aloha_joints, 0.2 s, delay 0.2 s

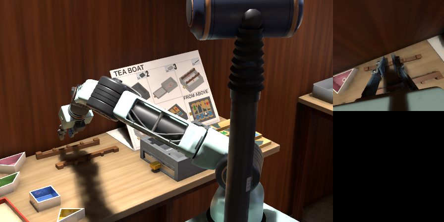R joints -34 66 -55 76 79 27 147, 814 1 76, 66 -14 -74, -19 -98 2, 23. Torso joints 406. Base. Camera -718 921 943, 68 -62 -40, -67 -74 1
[-0.592, 1.159, -0.969, 1.326, 1.374, 0.463, 2.559, 0.17, 0.406, 0.000, 0.000, 0.000]

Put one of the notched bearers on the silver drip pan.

[-0.567, 1.184, -0.910, 1.329, 1.430, 0.403, 2.502, 0.17, 0.407, 0.000, 0.000, 0.000]
